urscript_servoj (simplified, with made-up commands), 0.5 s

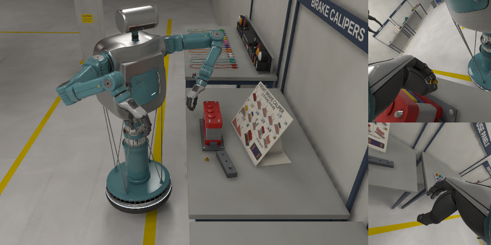R joints 92 62 -60 86 78 -78 11, 578 -392 318, 0 0 -100, 98 17 0, 59, tips 15 10 125, 24 84 125, 6 84 125. L joints 106 64 -121 130 94 -35 -26, 349 169 110, 0 0 -100, -13 99 0, 11, tips 15 -33 124, 24 -59 125, 7 -59 125. Torso joints 300. Base. Camera 1511 -1087 1074, -59 61 -53, 71 70 1
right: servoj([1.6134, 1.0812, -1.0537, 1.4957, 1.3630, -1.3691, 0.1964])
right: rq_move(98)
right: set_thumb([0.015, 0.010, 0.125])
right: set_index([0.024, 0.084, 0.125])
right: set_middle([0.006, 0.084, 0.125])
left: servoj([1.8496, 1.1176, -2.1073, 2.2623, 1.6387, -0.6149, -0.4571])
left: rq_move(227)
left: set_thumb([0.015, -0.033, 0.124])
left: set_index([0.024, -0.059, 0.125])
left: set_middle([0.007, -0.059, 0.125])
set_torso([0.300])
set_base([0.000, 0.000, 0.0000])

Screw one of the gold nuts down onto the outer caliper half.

right: servoj([1.6094, 1.0811, -1.0551, 1.4947, 1.3623, -1.3649, 0.1957])
right: rq_move(99)
right: set_middle([0.007, 0.084, 0.125])
left: servoj([1.9218, 0.9538, -1.8548, 2.4060, 1.0845, -0.9539, 0.9105])
left: rq_move(255)
left: set_thumb([0.015, -0.043, 0.121])
left: set_index([0.023, -0.053, 0.123])
left: set_middle([0.006, -0.054, 0.123])
set_torso([0.301])
